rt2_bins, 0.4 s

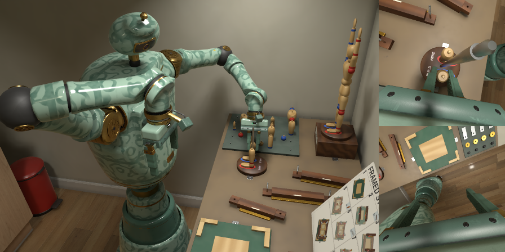R 298 -288 407, 0 0 -100, -1 -100 0, 110. L 422 239 90, 7 -45 -89, -99 -17 1, 23. Base. Camera 665 -896 953, -36 76 -54, 92 38 -7

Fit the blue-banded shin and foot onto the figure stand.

0 128 128 128 128 128 128 0 128 128 129 128 127 128 147 128 128 128
